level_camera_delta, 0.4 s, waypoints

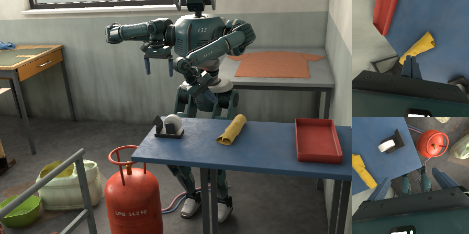R -110 502 1663, 0 100 0, -89 0 46, 110. L 123 579 1470, 61 79 8, -78 61 -12, 1. Base. Camera 769, -3 40 92, 100 7 0

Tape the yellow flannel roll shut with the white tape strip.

R500500501500500500500 L499500500500500500499 B501502511
